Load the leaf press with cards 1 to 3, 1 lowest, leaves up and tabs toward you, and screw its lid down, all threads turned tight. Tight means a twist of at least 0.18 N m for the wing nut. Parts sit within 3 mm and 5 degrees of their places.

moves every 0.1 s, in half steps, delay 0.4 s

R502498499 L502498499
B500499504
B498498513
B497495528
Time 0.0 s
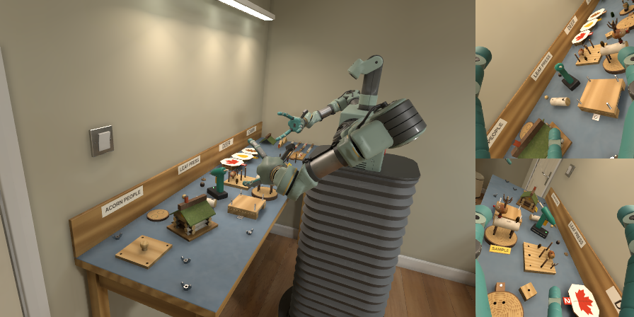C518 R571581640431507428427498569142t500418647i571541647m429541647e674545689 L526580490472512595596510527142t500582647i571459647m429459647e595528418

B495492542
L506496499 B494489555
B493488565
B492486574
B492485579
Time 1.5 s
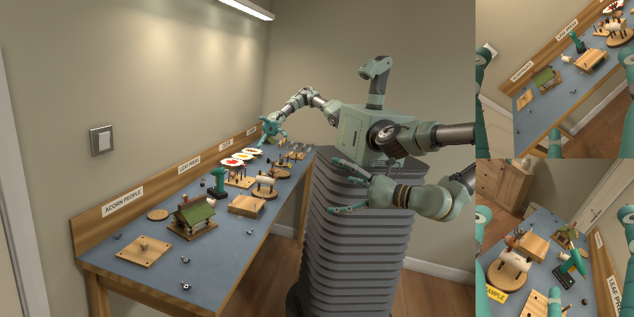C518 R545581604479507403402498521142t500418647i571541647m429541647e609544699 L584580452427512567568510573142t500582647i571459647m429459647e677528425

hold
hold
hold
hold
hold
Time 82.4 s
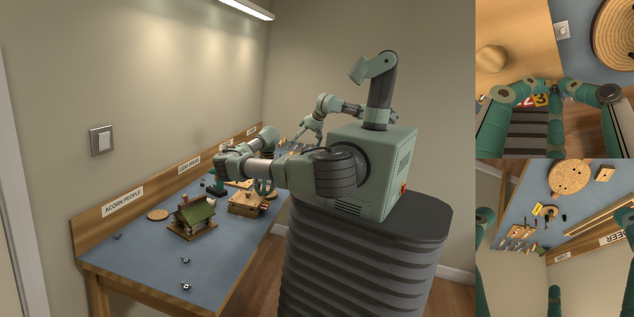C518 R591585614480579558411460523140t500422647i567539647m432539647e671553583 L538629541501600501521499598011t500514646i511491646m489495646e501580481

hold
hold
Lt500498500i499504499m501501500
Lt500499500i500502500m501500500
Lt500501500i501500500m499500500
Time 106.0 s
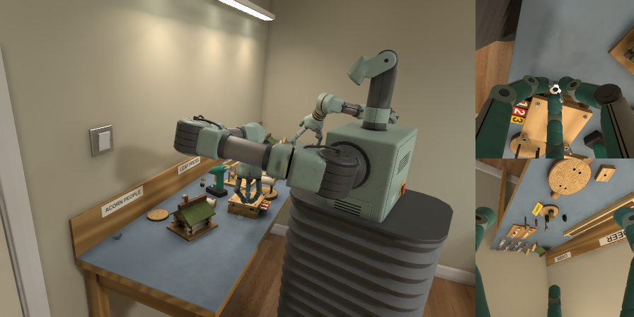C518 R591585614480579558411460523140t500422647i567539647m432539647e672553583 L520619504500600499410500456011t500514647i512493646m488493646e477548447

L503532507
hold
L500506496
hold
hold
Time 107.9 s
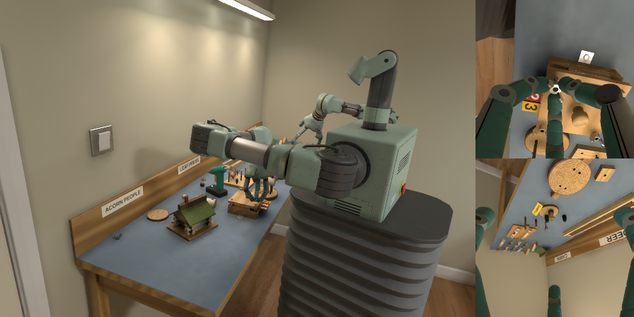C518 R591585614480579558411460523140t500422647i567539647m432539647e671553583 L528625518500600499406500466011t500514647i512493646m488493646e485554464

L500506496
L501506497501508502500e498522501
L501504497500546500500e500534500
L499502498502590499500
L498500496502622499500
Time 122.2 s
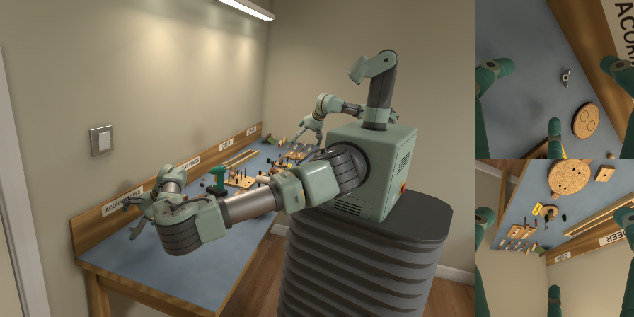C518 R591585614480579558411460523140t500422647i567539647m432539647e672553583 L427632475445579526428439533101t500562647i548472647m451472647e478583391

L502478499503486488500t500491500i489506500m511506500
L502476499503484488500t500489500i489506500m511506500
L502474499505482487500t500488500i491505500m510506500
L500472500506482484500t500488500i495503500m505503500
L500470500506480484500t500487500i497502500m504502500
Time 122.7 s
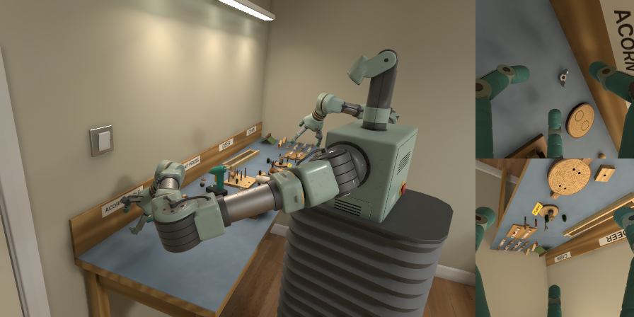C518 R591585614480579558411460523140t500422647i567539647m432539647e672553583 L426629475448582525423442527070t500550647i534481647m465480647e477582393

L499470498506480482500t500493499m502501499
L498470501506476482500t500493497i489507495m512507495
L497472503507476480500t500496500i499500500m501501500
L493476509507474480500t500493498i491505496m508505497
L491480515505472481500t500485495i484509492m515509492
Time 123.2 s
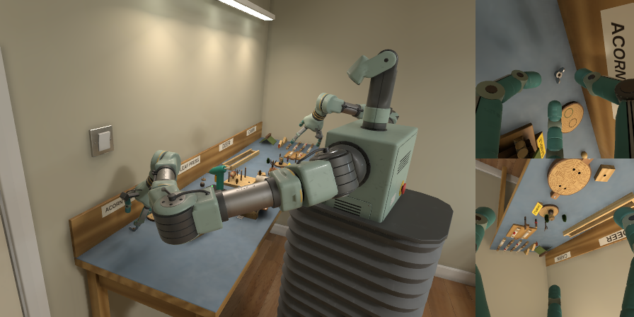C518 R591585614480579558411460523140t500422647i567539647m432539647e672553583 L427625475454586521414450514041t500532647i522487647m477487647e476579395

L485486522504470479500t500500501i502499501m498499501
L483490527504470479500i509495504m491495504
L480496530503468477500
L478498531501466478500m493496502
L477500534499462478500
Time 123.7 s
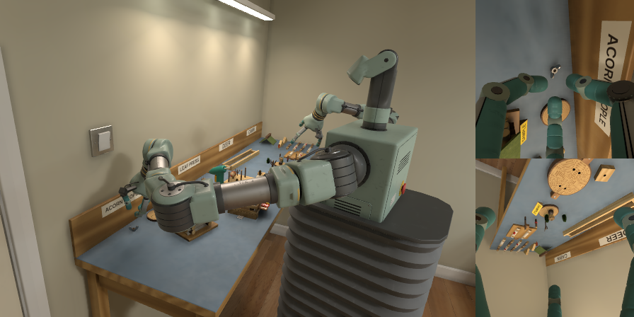C518 R591585614480579558411460523140t500422647i567539647m432539647e672553583 L426620476463591518407463496017t500520644i512493643m487493643e474575401

L478502531499462478500
L484510524498460479500
L491522515498460479500
L497534508496458480500
L498540501496458480500
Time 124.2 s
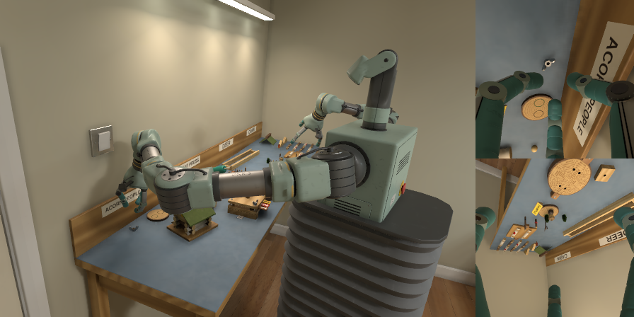C518 R591585614480579558411460523140t500422647i567539647m432539647e672553583 L421619483475596511406479472033t500525647i521488647m479488647e472572416

L500544500496460480500
L499544498497466482500
L501546497497476488500
L501546497497486493500
L503532497
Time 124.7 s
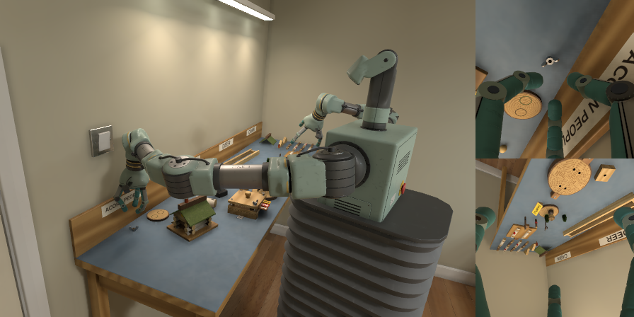C518 R591585614480579558411460523140t500422647i567539647m432539647e672553583 L419625487489599504417493445033t500525647i521488647m479488646e473571432

hold
hold
hold
hold
hold
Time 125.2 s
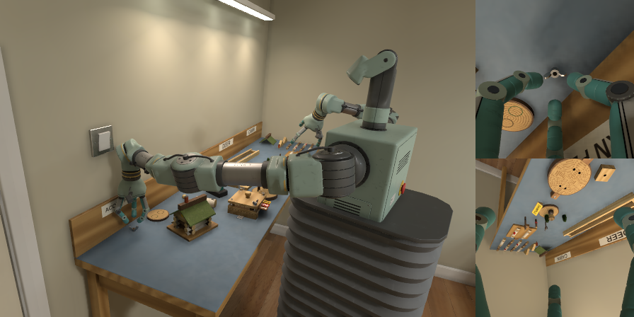C518 R591585614480579558411460523140t500422647i567539647m432539647e672553583 L419635487498600500427499431033t500525647i521488647m479488646e476573444

L505498496
hold
L506498493
hold
hold
hold
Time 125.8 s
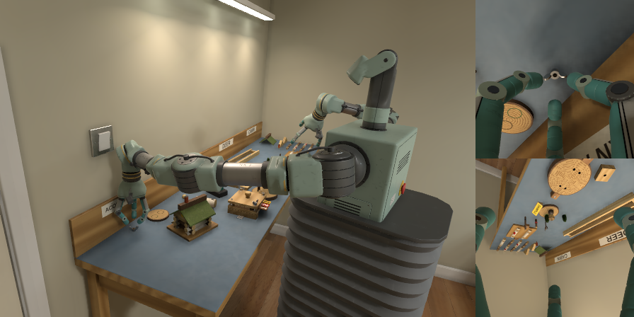C518 R591585614480579558411460523140t500422647i567539647m432539647e672553583 L419635487498600500427498431033t500525647i521488647m479488646e476573444

L503508497
L503520497503500501500
L503530497
L503532497
L501532497
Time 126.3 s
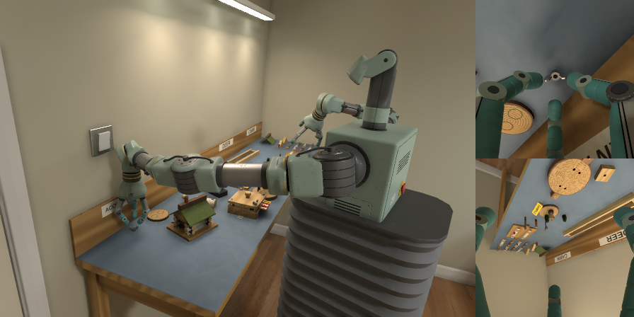C518 R591585614480579558411460523140t500422647i567539647m432539647e672553583 L419635487498600500427498431033t500525647i521488647m479488646e476573443

L501528497502502499500
L503518497
hold
L505500496501500502500
hold
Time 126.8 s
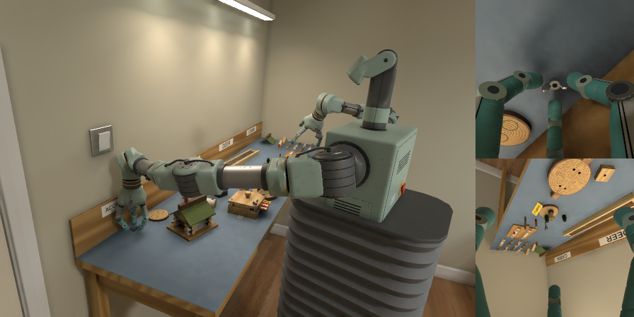C518 R591585614480579558411460523140t500422647i567539647m432539647e672553583 L419642487498600501427499431033t500525647i521488647m479488646e477576444

hold
Li501499500
Lt500495500i497501500m503502500
Lt500488500i490505500m510506500
L505500496t500488500
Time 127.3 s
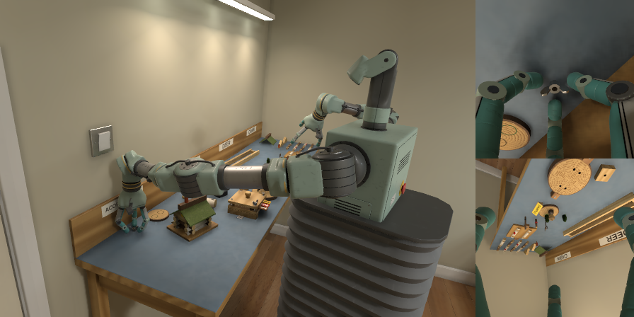C518 R591585614480579558411460523140t500422647i567539647m432539647e672553583 L418644487497600502427499432033t500525647i521488646m479488646e478577445

Lt500494500i491505500m506503500
Lt500497500i496502500m505502500
Lt500497499i498501499m504502498
Lt500497498i498501498
L506492493t500495498i496502498m506503497
L508482492i495502498
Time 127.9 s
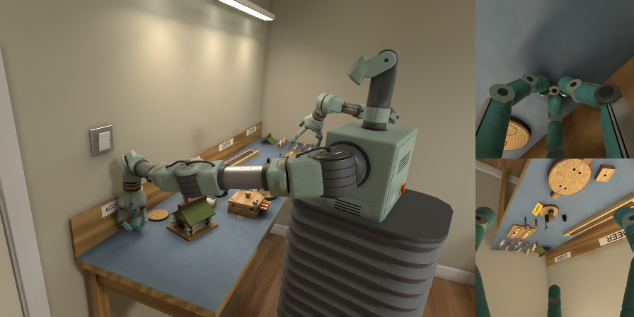C518 R591585614480579558411460523140t500422647i567539647m432539647e672553583 L419644487497600502427499432013t500514647i513493647m487493647e478577445

L511472491t500497499
L512464493
L512448493500502500500
L511430495500506500500
L513402499500512500500
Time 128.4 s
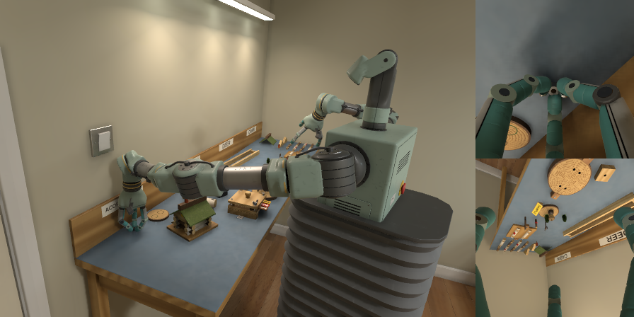C518 R591585614480579558411460523140t500422647i567539647m432539647e672553583 L419643487497600501427499432010t500511646i512494646m488493647e477577443

L520384507500516500500
L545384518500518500500
L572400532499520498500e494454481
L597420543499520498500e494464487
L608434549499520498500i495500498e497464497
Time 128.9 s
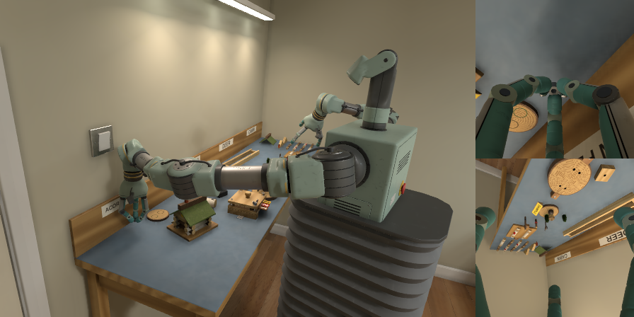C518 R591585614480579558411460523140t500422647i567539647m432539647e672553583 L421632486497600501425499434010t500511646i512494646m488493647e475573437

L615440555501518497500e501470506
L618448556501518497500
L620462557501518497500
L623476558500518500500
L623488558500518500500
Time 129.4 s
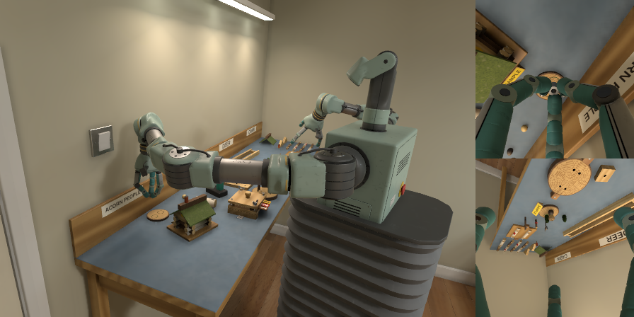C518 R591585614480579558411460523140t500422647i567539647m432539647e672554583 L435611493497600501416498445010t500511646i512494646m488493647e473564432

L624498560500518500500
L623510558501518497500
L620524557501520497500
L617538554501520497500
L614548553500518500500e525536570
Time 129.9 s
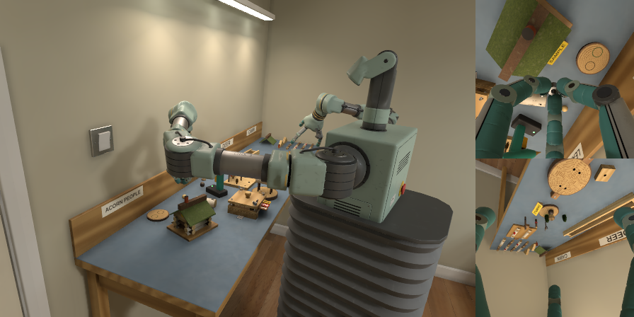C518 R591585614480579558411460523140t500422647i567539647m432539647e672554583 L461604506497600502410498457010t500511646i511493646m487493647e473558436

L612552552500518500500e530546570
L606552550500518500500
L589550540502516499500
L567550530502512499500
L539548514
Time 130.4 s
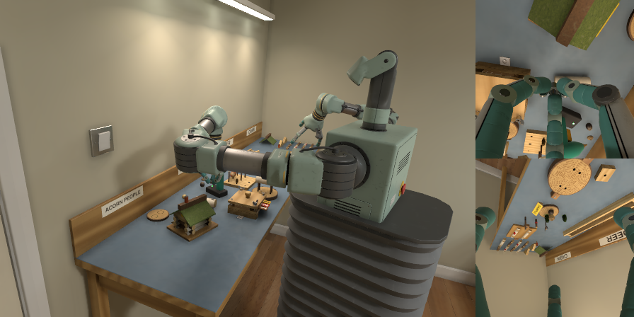C518 R591585614480579558411460523140t500422647i567539647m432539647e672554583 L487609519498600502405499470010t500511646i511493646m487493647e477561449

L518544506
L502528499
hold
L498500496m507502497
hold
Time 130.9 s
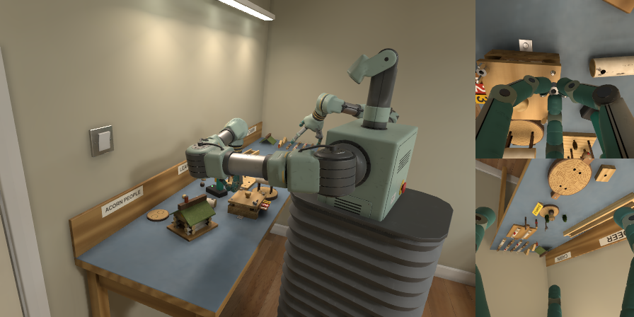C518 R591585614480579558411460523140t500422647i567539647m432539647e672553583 L505621528499600502402499481010t500511646i511493646m487493647e483570460

hold
hold
hold
L498498496
L497498497
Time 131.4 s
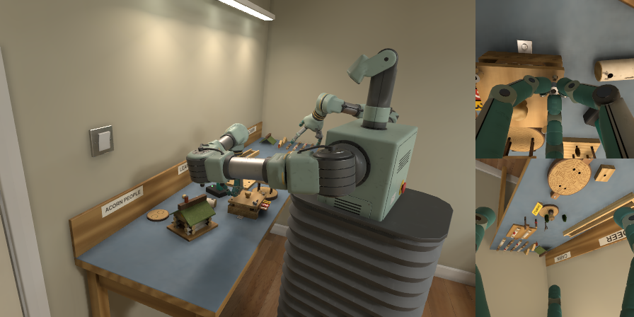C518 R591585614480579558411460523140t500422647i567539647m432539647e672553583 L505625528499600503402499481010t500511646i511493646m488492647e483573460

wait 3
L500504496502500499500
L499510494504500498500
L499514494
L498510496
L499506498
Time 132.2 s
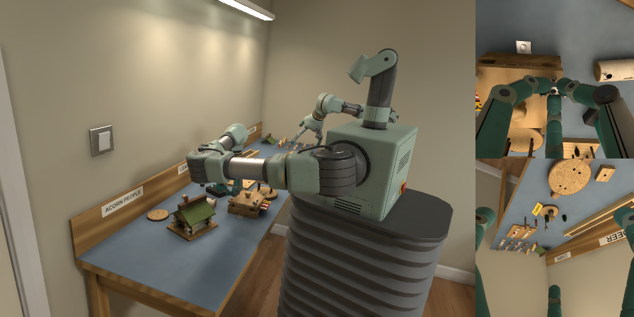C518 R591585614480579558411460523140t500422647i567539647m432539647e672553583 L504625528499600503402499481010t500511646i511493646m488492647e483573460

L499506498
L501506497
L501506497500508500500
L501502497501546502500
L501500497500590504500e509534505
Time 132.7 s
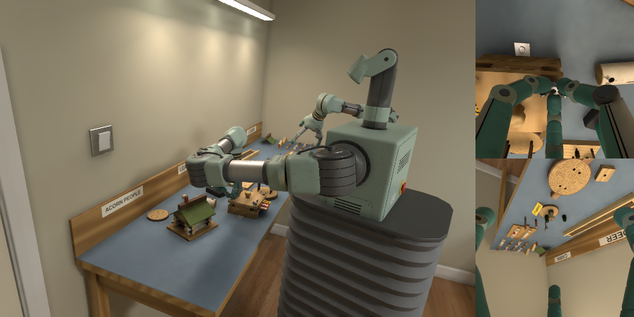C518 R591585614480579558411460523140t500422647i567539647m432539647e672553583 L504628528499600504402500481010t500511646i511493646m488492647e483576459

L501500497501622506500
L501500497501634506500
L501498497499636507500
L501500497499630507500e518540507
L503500497500592504500
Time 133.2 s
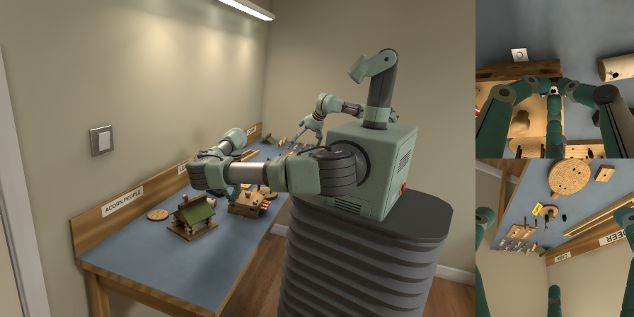C518 R591585614480579558411460523140t500422647i567539647m432539647e672553583 L504629528499600504400499502010t500511646i512493646m488492647e484578458

hold
L500500496500514500500
hold
hold
Lt500498500i497500499m505502498
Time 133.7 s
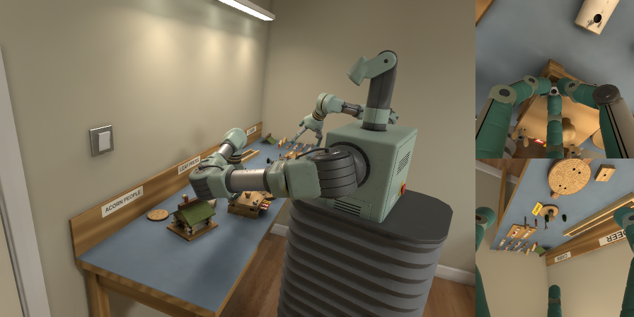C518 R591585614480579558411460523140t500422647i567539647m432539647e671554583 L504629528499600505443496582010t500512646i511493646m488493647e486586459

Lt500499500i499500500m502501500
Lt500501500i501500500m499500500
Lt500502500i502499500m498499500
Lt500504500i503498500m497498500
Lt500505500i504497500m497497500
L501496497t500514500i511493501m490494500
Lt500520500i517490501m484491500
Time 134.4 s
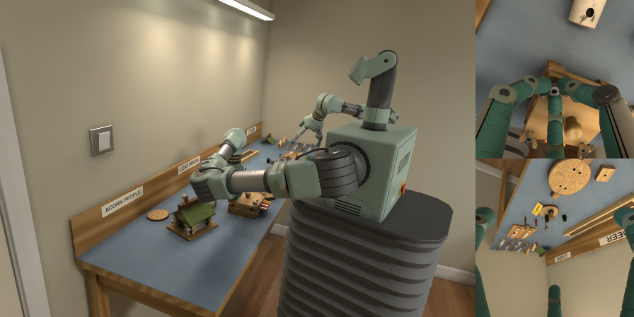C518 R591585614480579558411460523140t500422647i567539647m432539647e672553583 L504629528500600505449496586012t500513647i512493646m486493647e486587459

Lt500525500i523487501m479488500
Lt500526500i525486500m476486500
Lt500526500i526486500m475485500
Lt500527499i525486499m475485499
Lt500527499i525486499m475486499
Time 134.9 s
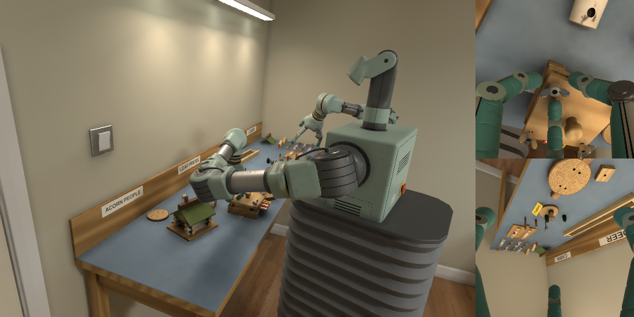C518 R591585614480579558411460523140t500422647i567539647m432539647e672553583 L504629528500600505448496586043t500530647i524485647m475486647e487587459

Lt500520500i520488499m480488499
Lt500512500
Lt500506500
Lt500505499
Lt500502500
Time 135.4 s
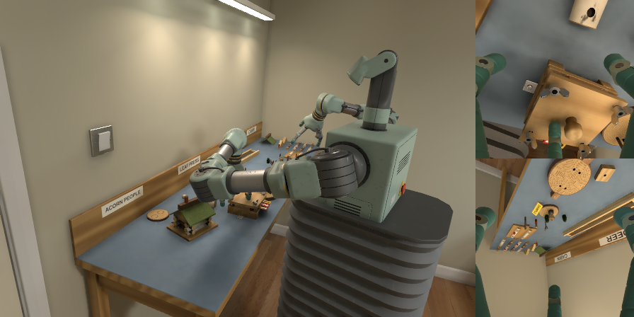C518 R591585614480579558411460523140t500422647i567539647m432539647e672553583 L504629528500600505448496586136t500575647i566462647m434462647e486587459

hold
hold
L500494496
L500480496
L500460496
L501444497
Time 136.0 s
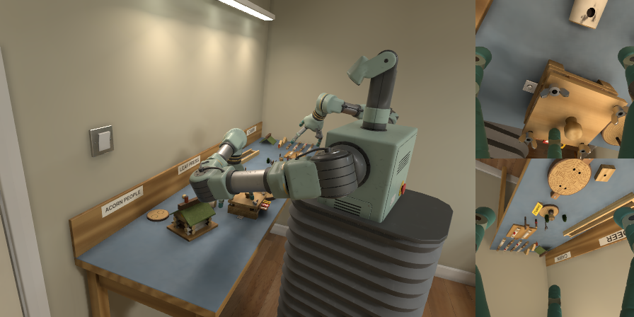C518 R591585614480579558411460523140t500422647i567539647m432539647e672553583 L504629528500600505448496586142t500582647i571459646m429459647e487587459

L501434497
L504428498498506501500
L508428499498512501500
L515444500495524504500
L524468501493534505500
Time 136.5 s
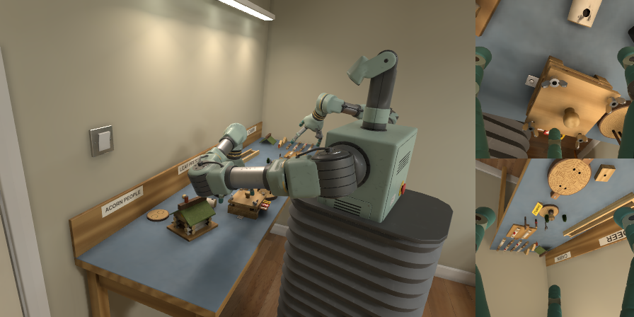C518 R591585614480579558411460523140t500422647i567539647m432539647e672553583 L504623528500600505448496586142t500582647i571459646m429459647e485583459

L529486501490542507500e519490533
L529492503490544507500
L529494501490546507500
L530496500489546505500e517480530
L530498500489546505500
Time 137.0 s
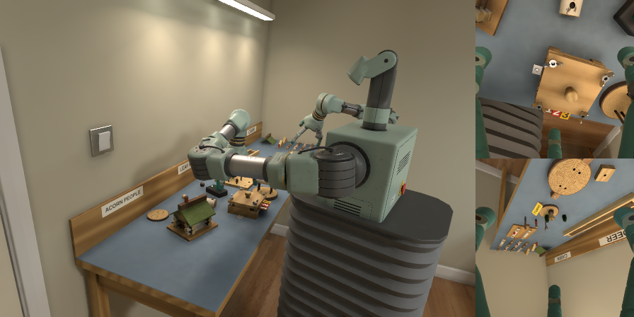C518 R591585614480579558411460523140t500422647i567539647m432539647e672553583 L507612528498600502462497592142t500582647i571459646m429459647e484571463

L530500500486546504500e520478533
L529502501486546504500e519480529
L529504501486544504500
L531506502488544503500
L531506502487544501500e523490529
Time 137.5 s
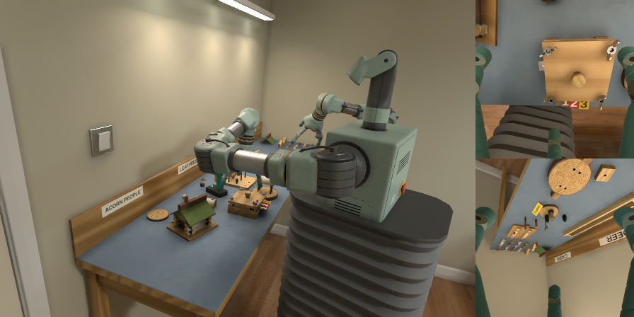C518 R591585614480579558411460523140t500422647i567539647m432539647e672553583 L513611529493600495495505600142t500582647i571459646m429459647e488568469

L530508500487546501500e523492527
L529510501485544500500e526486530
L529514501485544500500e525492528
Re498494501 L529512501485544500500
L527512502487540499500
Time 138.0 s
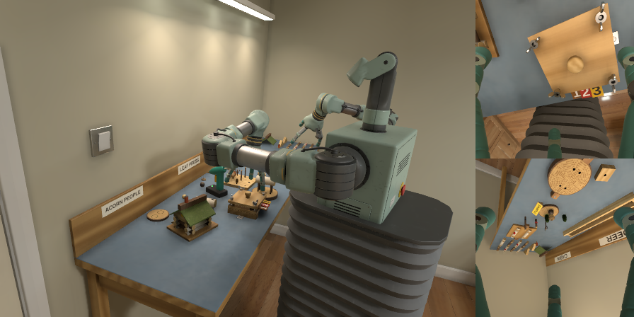C518 R591585614480579558411460523140t500422647i567539647m432539647e671554583 L519613530488599488528515595142t500582647i571459646m429459647e492565475

L524510501488536498500e523498523
L519510498491528499500
L514506498493520499500
L510500498496512500500
hold
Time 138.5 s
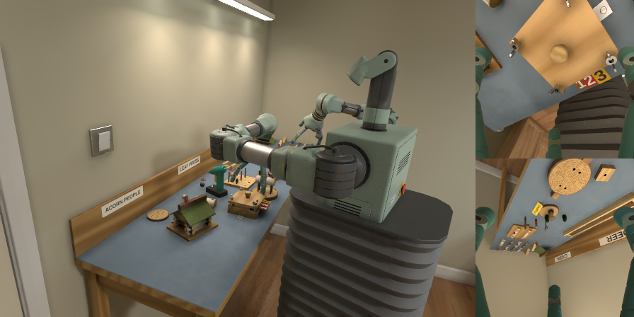C518 R591585614480579558411460523140t500422647i567539647m432539647e671553583 L525616530483597482557525579142t500582647i571459646m429459647e497562481

hold
L498498496
hold
hold
hold
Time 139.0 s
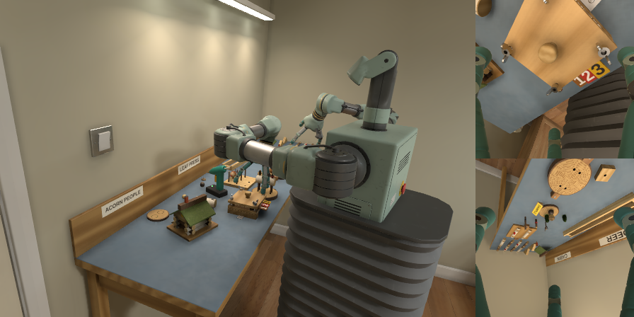C518 R591585614480579558411460523140t500422647i567539647m432539647e671553583 L527617530481596480566528570142t500582647i571459646m429459647e500562483

L501510497
L501522497502498499500
L501532497
L500528496
L500518485
L502508475
L503500466
L501498467
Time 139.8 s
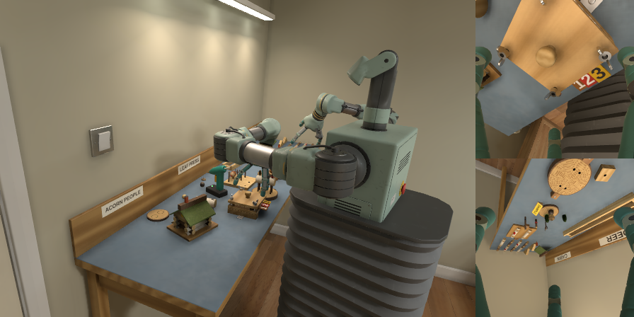C518 R591585614480579558411460523140t500422647i567539647m432539647e671553583 L527621531482596480565527571142t500582647i571459646m429459647e500565483

L494496470
L489498474
L482498479t500497501
L480498485t500496501
L478498494t500495501
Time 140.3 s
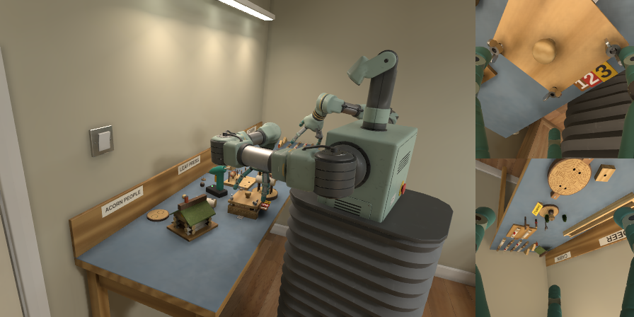C518 R591585614480579558411460523140t500422647i567539647m432539647e671553583 L528623526482596480565527571142t500584646i571459646m429459647e498566481

L478498505t500495502
L480498515t500495502
L480498519
L479498527t500497501
L488500527t500500501
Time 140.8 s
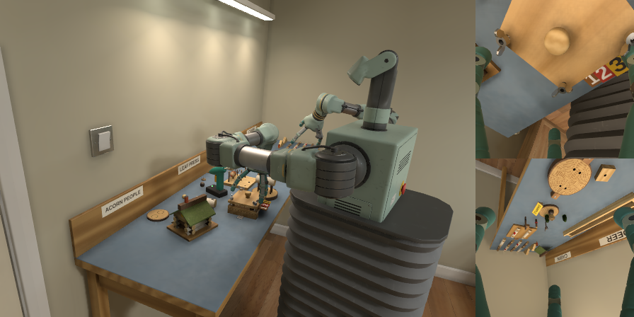C518 R591585614480579558411460523140t500422647i567539647m432539647e671553583 L525623523482596480566527571142t500584645i571459646m429459647e494567477

L497498528t500502499
L507498525t500504499
L516496522t500505498
L522496515t500506498
L522496506t500506497
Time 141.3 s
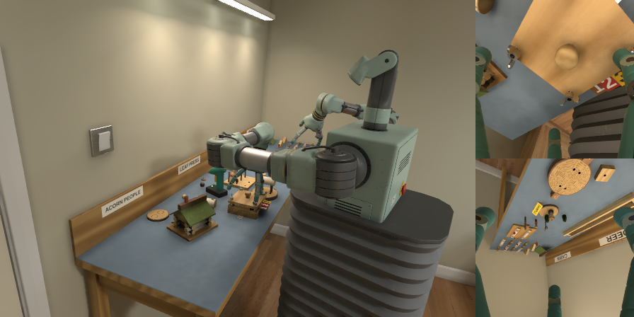C518 R591585614480579558411460523140t500422647i567539647m432539647e671553583 L521623527482596480566527570142t500577648i571459646m429459647e496568478

L523498497t500506497
L520498487t500505498
L519498479
L517498473t500503499
L514498472
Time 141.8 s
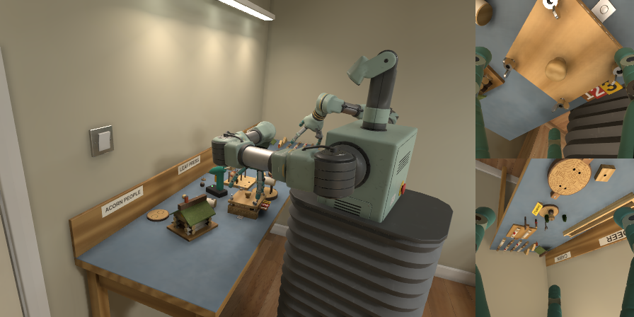C518 R591585614480579558411460523140t500422647i567539647m432539647e671553583 L523623532482596480565527571142t500580647i571459646m429459647e499567482

L509498470
L503496471t500499501
L494496470t500497501
L486498473t500496502
L481498480t500494502
